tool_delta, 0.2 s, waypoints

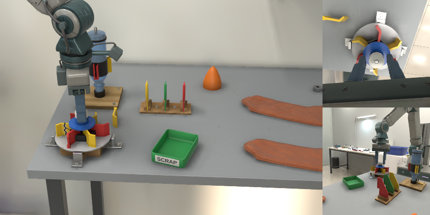R -183 585 1014, 0 100 0, 17 0 -98, 41. Camera 678, 0 49 87, 100 0 0

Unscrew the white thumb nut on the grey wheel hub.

R501499499500500512500
